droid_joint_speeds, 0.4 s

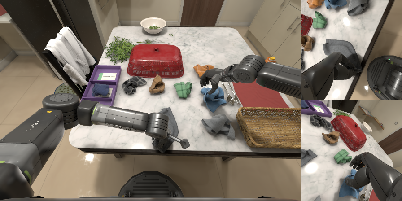R joints 86 62 -98 103 65 -45 32, 513 -273 161, 0 0 -100, 94 34 0, 40, tips 15 20 124, 21 74 125, 4 74 125, -12 75 122, -28 77 109. L joints 64 13 -99 109 47 -80 69, 276 -44 30, -34 21 -92, -78 48 40, 0, tips 15 -41 126, 22 -54 127, 5 -53 125, -13 -47 122, -28 -49 110. Torso joints 321. Base. Head 0 52. Camera 78 -2 644, 60 0 -80, 0 -100 0

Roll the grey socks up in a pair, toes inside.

[0.00, 0.00, 0.00, 0.00, 0.00, 0.00, 0.00, 0.59, 0.000, 0.000, 0.000, 0.000, 0.000, 0.000, 0.000, 0.000, 0.000, 0.000, 0.000, 0.000, 0.000, 0.000, 0.000, 0.05, -0.22, 0.14, -0.55, 0.63, -0.14, -0.42, 1.00, 0.000, 0.000, 0.000, 0.000, 0.000, 0.000, 0.000, 0.000, 0.000, 0.000, 0.000, 0.000, 0.000, 0.000, 0.000, 0.000, 0.000, 0.000, 0.000, 0.00, 0.00]
